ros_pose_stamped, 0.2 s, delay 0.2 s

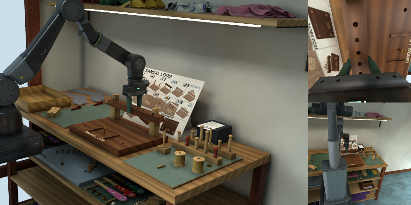R 594 -205 118, 0 -1 -100, -100 0 0, 48. Base. Camera -520 -1515 626, 66 70 -26, 73 -68 5
pose: {position: {x: 0.5943, y: -0.2049, z: 0.1177}, orientation: {x: 0.707, y: -0.707, z: 0.003, w: 0.003}}
gripper: {position: 0.0478}
base: {forward: 0.0000, left: 0.0000, turn_left: 0.000}

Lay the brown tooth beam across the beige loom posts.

pose: {position: {x: 0.5933, y: -0.2047, z: 0.1170}, orientation: {x: 0.707, y: -0.707, z: -0.001, w: 0.000}}
gripper: {position: 0.0687}
base: {forward: -0.0002, left: 0.0001, turn_left: 0.000}
